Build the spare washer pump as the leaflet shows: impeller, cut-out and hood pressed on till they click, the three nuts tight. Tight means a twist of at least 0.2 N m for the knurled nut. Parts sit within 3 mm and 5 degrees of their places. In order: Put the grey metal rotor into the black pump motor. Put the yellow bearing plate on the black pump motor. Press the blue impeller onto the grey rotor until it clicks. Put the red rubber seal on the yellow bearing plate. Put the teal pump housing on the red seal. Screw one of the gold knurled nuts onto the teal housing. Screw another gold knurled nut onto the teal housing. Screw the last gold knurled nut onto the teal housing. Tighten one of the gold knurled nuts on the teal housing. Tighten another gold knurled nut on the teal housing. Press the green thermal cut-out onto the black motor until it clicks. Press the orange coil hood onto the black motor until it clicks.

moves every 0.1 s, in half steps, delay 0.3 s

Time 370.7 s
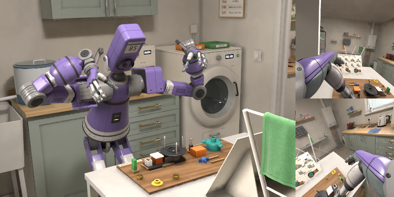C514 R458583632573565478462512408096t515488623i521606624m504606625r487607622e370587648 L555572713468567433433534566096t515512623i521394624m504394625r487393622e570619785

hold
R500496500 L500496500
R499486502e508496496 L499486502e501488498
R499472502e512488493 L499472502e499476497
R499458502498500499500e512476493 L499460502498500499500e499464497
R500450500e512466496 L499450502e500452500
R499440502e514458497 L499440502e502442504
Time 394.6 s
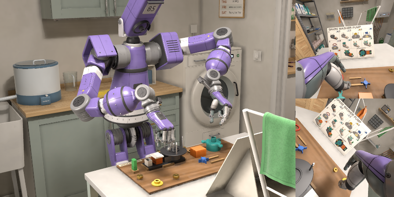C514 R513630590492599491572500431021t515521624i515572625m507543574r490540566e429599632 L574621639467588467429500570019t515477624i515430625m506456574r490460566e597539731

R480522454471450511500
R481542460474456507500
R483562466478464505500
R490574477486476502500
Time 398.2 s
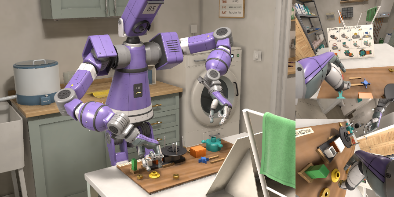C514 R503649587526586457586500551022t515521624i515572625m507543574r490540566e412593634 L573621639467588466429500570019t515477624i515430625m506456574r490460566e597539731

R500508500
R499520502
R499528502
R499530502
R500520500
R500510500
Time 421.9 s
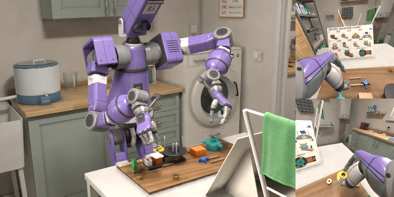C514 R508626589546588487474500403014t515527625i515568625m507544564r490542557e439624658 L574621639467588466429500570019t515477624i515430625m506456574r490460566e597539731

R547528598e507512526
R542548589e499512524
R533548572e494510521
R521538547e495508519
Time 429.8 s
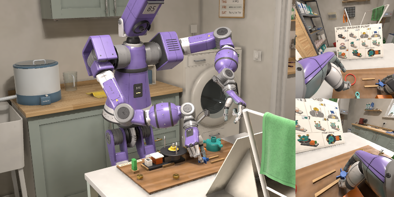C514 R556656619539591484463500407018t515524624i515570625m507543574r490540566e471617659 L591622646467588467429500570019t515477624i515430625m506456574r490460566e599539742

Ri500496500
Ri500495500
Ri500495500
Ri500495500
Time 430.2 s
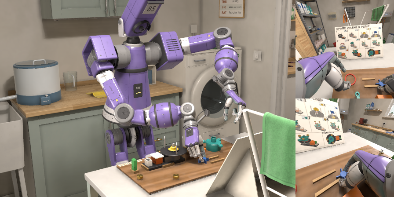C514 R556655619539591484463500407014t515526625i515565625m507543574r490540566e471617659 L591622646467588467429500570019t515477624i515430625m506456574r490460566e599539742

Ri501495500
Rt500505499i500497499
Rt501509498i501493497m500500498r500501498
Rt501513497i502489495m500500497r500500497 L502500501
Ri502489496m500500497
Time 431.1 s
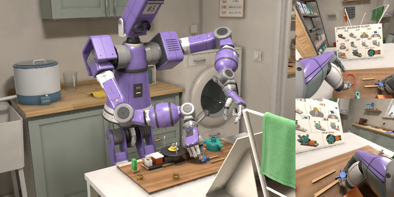C514 R556656618539591484463500407009t515527624i516558625m507544571r490540563e471617659 L591622646467588467429500570019t515477624i515430625m506456574r490460566e599539742

R489420501500496500500t500504500i500496499m500500497e494486475
R475414503500492500500i500495499r500501498e479488468
R453416504500486500500t501507499i501494499m500501498
R435420508500478500500t501508498i501493498r500501499
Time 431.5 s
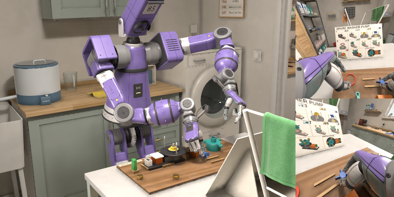C514 R556648619539591484463500407009t515527624i517558625m507544568r490540560e472616658 L591622646467588466429500570019t515477624i515430625m506456574r490460566e599539742

R420440511502472501500t501509498i501491497m500501498r500501499
R407460511502470501500t501510497i501490496r500501498
R407492511502468501500t502511497i502489496m500500498e384508480
R416528510500470500500i502490496r500501499e379508491
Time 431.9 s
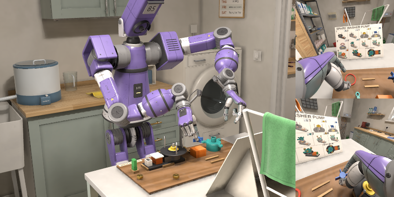C514 R547631620541591488472499404009t515527624i516558626m507545565r490541558e464615651 L591622646467588467429500570019t515477624i515430625m506456574r490460566e599539742

R435542508500478500500
R454538507502486501500
R478520503500492500500
hold
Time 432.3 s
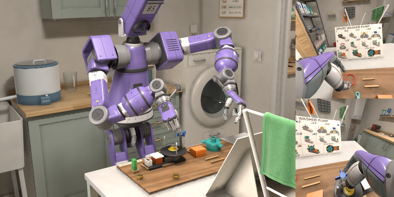C514 R530628622542591496493499400009t515527624i516558625m507545563r490542556e443616647 L591622646467588466429500570019t515477624i515430625m506456574r490460566e599539742

R499504502
R499500502502500501500
hold
hold
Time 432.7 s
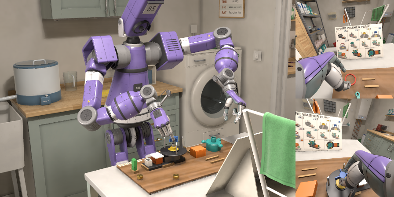C514 R524633623542591499500499400009t515527624i516558625m507545563r490543556e432617649 L591622646467588466429500570019t515477624i515430625m506456574r490460566e599539742

hold
hold
R501502496
R501504493502500501500
R501504493503500502500
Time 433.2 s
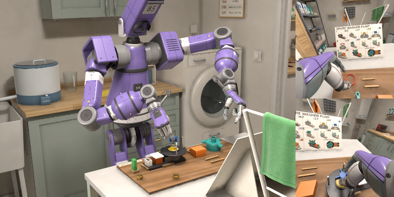C514 R523633623542591500500500400009t515527624i516558625m507545563r490543556e432617649 L591622646467588467429500570019t515477624i515430625m506456574r490460566e599539742

R499504494503500502500
hold
hold
hold
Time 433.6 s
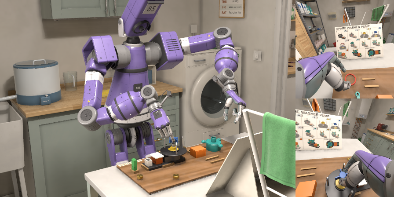C514 R524634622541591501500501400009t515527624i516558625m507545563r490543556e433617648 L591622646467588467429500570019t515477624i515430625m506456574r490460566e599539742

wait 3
R500502500
R500504500500500503500
R500508500
R500510500
R500512500
R499514502
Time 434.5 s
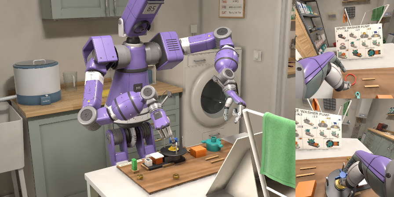C514 R523634622540592502500502400009t515527624i516558625m507545563r490543556e433617648 L591622646467588467429500570019t515477624i515430625m506456574r490460566e599539742

R499514502
R500512500
R500508500
R500504500
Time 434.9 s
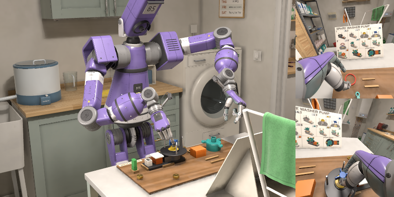C514 R523637622539592502500502400009t515527624i516558625m507545563r490543556e433617649 L591622646467588467429500570019t515477624i515430625m506456574r490460566e599539742

hold
hold
Rt503522493i503481492m500500501r500500501
Rt504536485i506468483
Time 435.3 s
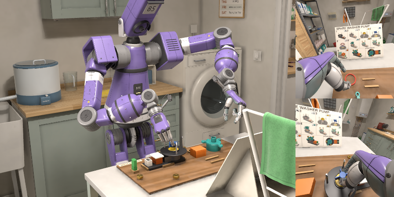C514 R523638622539592502500502400009t515527624i516558625m507545563r490543556e432618650 L591622646467588467429500570019t515477624i515430625m506456574r490460566e599539742

R500502500t506542479i509462476
R500506500r500500499
R500512500t506542479i509460475m500500499
R500518500
R500524500
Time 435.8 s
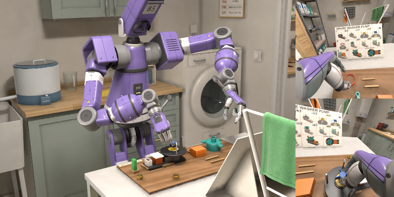C514 R523639622539592502500502400007t515530624i516558625m507545564r490543557e432618650 L591622646467588467429500570019t515477624i515430625m506456574r490460566e599539742

R500528500
R500530500
R498530499
hold
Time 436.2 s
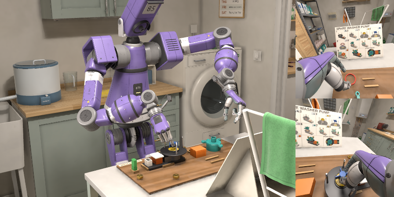C514 R523639622540591501500501400006t516530624i516558625m507545563r490543556e432618650 L591622646467588466429500570019t515477624i515430625m506456574r490460566e599539742

hold
R501528498
hold
hold
R501524498t503536484i507465480
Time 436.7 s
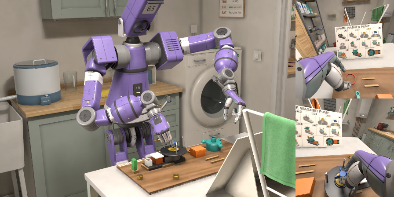C514 R523640622541591501500501400006t517530624i516558625m507545563r490543556e431618650 L591622647467588467429500570019t515477624i515430625m506456574r490460566e599539742

R501520498t502528489i506471486
R501512498t501523492i504476490
R500504500t501520494i504480492
R500498500t500518495i503482493e502494494
R503490500t501516496i499484494
R504488498t504514497
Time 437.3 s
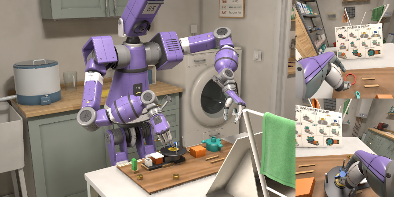C514 R523639622540592502500502400008t516529624i517557625m507545563r490543556e431618650 L591622646467588467429500570019t515477624i515430625m506456574r490460566e599539742

R500490500t506511497i499488495
R500494500t505507498i500493497
Rt503506499i500495498m500500501r500500501
Rt501506499m500500502
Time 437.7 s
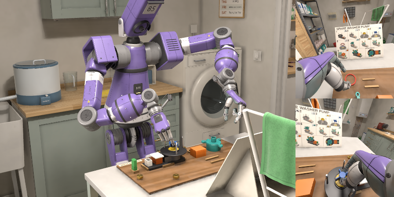C514 R523638622539592502500502400008t515528624i517558626m507545563r490543556e432618649 L591622646467588466429500570019t515477624i515430625m506456574r490460566e599539742

Rt500506499r500499502
R499500502m500500502r500499502
hold
Rm499499502
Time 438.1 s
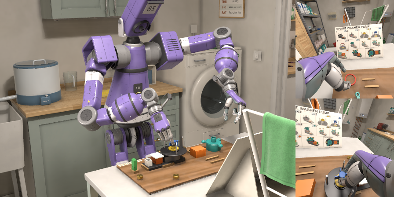C514 R523637622539592502500502400009t517527624i516558625m507545564r490543557e432617649 L591622646467588466429500570019t515477624i515430625m506456574r490460566e599539742

Rr500500501
Rt500506499
R500502500
R500504500
R500508500
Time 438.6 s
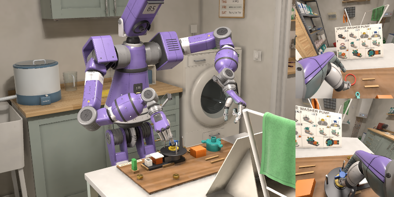C514 R523637622539592502500502400009t517527624i516558625m506544566r490542559e432617649 L591622646467588466429500570019t515477624i515430625m506456574r490460566e599539742

R500510500
R500508500
R500506500
hold
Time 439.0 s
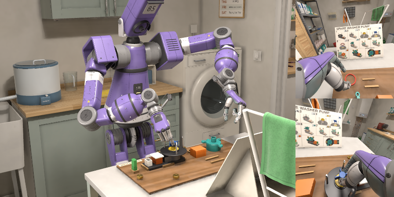C514 R523638622539592502500502400009t516527625i516558625m506544567r490542559e432617649 L591622646467588466429500570019t515477624i515430625m506456574r490460566e599539742

hold
hold
L504500501
L513494506500498497500
L529486512499498494500
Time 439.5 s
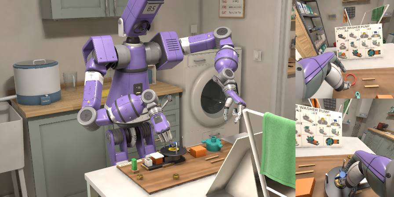C514 R523639622539592502500502400009t516527625i516558625m506544567r490542559e432618650 L591622646467588466429500570019t515477624i515430625m506456574r490460566e599539742

L544480519499496492500e501500534
L557474525499494489500
L567472535498492486500
Rt500508498i501494498 L576466542497492485500e496506563
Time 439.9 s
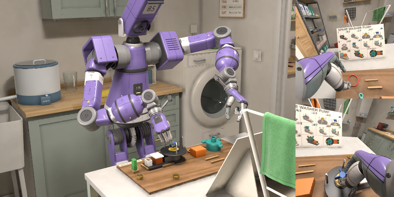C514 R523639622539592502500502400009t516527625i516558625m506544567r490542559e432618650 L594620647469589466428502570019t515477624i515430625m506456574r490460566e599539744

Rt500506499i501495499 L577466551497492485500e495518575
L579468558496492486500e491526582
L573472560497494488500e489534575
L566478562496494489500
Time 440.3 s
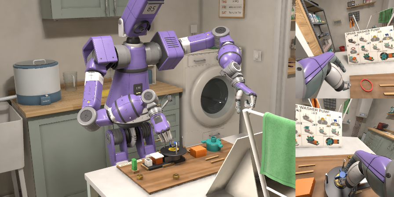C514 R523639622539592502500502400009t516527624i516559625m506544567r490542559e432618649 L609614655480591463425511566019t515477624i515430625m506456574r490460566e599539754

L554486558495498491500
L542496551492502494500
Rt501507498i501493498 L526504535491506495500
Rt500506498i500494498 L511514519488510496500e477598535
